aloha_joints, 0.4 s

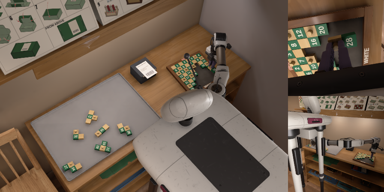R joints 89 97 -93 46 -82 93 49, 524 -623 80, 0 1 -100, -100 4 0, 10. Torso joints 557. Base. Camera -209 531 1593, 44 -37 -82, -62 -78 3
[1.547, 1.699, -1.629, 0.803, -1.431, 1.626, 0.864, 0.10, 0.557, 0.000, 0.000, 0.000]

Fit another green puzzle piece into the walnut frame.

[1.497, 1.681, -1.644, 0.676, -1.446, 1.614, 0.863, 0.00, 0.557, 0.000, 0.000, 0.000]
